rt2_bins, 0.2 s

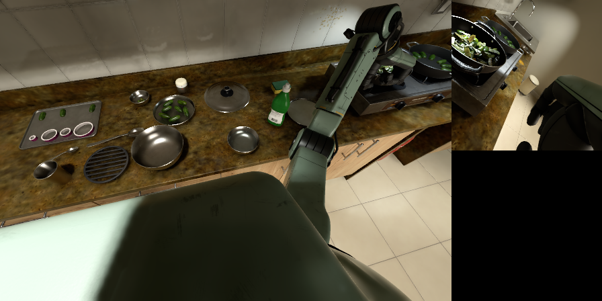R 688 447 1118, 17 -11 -98, 98 -3 17, 15, tips 22 32 129, 23 80 131, 8 52 90, -13 48 79. Base. Head 76 58. Camera 47 67 1526, 13 51 -85, 97 -24 0

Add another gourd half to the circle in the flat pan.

0 128 128 128 128 128 128 221 128 128 128 128 128 128 128 128 128 128 128 128 80 128 128 128 128
